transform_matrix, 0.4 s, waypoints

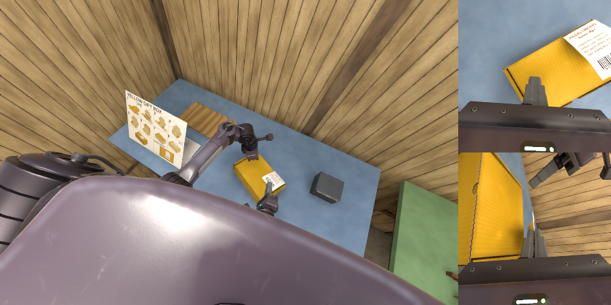R 391 -54 155, 96 11 -24, 26 -17 95, 0. L 510 44 149, 12 -31 -94, -93 -37 0, 0. Base. Camera 114 25 876, 44 18 -88, 38 -93 0
right matrix: -0.062 0.258 0.964 0.391 0.979 -0.173 0.109 -0.054 0.195 0.951 -0.242 0.155; gripper: 0.000
left matrix: 0.350 -0.928 0.125 0.510 -0.875 -0.372 -0.309 0.044 0.333 -0.001 -0.943 0.149; gripper: 0.000
base: 0.000 0.000 0.000

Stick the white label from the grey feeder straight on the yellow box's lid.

right matrix: -0.052 0.257 0.965 0.412 0.979 -0.176 0.100 -0.006 0.196 0.950 -0.243 0.147
left matrix: 0.350 -0.928 0.124 0.510 -0.875 -0.372 -0.309 0.044 0.333 0.000 -0.943 0.148
